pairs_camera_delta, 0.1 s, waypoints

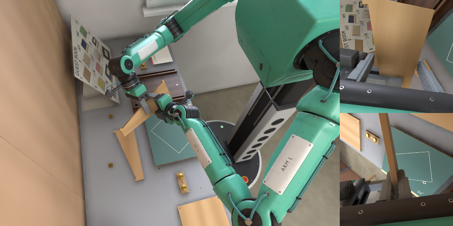R -98 -10 949, 38 78 50, -60 -21 78, 9. L -68 -35 955, -60 -21 77, 37 78 50, 81. Base. Camera 1019, 4 -53 -85

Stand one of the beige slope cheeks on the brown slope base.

R: position x=+0 y=+0 z=-1 rotation rx=-0.7 ry=-0.1 rz=-0.1 grip=-8 | L: position x=+0 y=+0 z=-1 rotation rx=+0.0 ry=+0.2 rz=-0.1 grip=+18 | base forward=+0 left=+0 turn_left=+0.0
